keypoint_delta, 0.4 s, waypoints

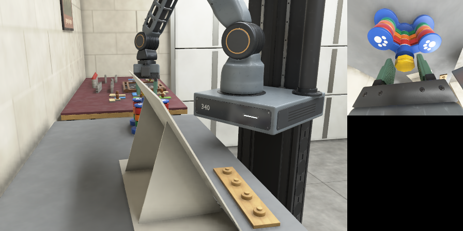R -104 213 1195, -1 99 -17, 100 1 -4, 52. Base. Camera 360, 0 25 97, 100 1 0

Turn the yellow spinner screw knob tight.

R497500486521503490495502577 B500500500
